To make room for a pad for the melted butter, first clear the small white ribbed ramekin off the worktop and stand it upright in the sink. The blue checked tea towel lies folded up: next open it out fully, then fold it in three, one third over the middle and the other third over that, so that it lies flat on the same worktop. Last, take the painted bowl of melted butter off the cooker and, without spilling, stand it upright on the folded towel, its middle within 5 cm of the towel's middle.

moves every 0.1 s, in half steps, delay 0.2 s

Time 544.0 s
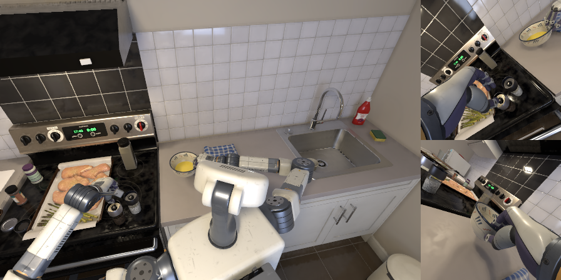C538 R484712460446582520423443529000t516536624i521551626m503549625r488553620l472561609e611681423 L402679390498598517512517402024t515472624i524434625m506433625r490460567l478461560e375663285

R602496518501512498500
R600496517501512498500
R600496517499510497500l500498499
R597496517501510498500
R595496518501512498500
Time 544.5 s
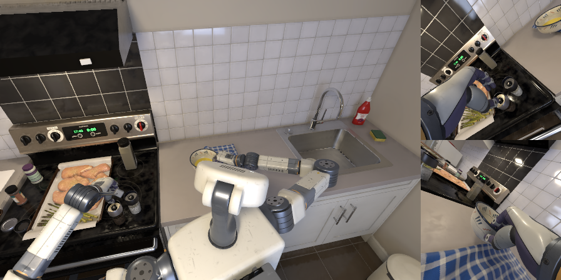C538 R510712465451584525425445537000t516536624i521551626m503549625r488553620l472560609e626670409 L402679390498598517512517402024t515472624i524434625m506433625r490460567l478461560e375663285

R588498514500510500500
R571506511500508500500
R558514509
R540526508
R526530504502500501500
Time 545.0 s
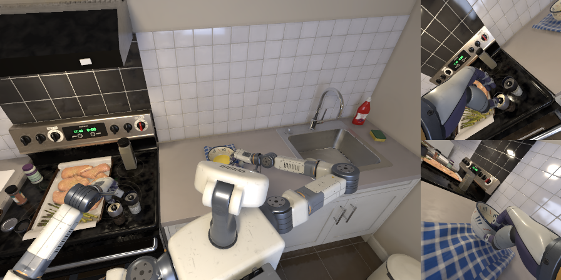C538 R530713468455584529427447543000t516536624i521551626m503549624r488553620l472559609e633665398 L402679390498598517512517402024t515472624i524434625m506433625r490460567l478461560e375663285

R520532503
R516528500
R509522501
R505518499t503538479m502492495r499500500
R501514498
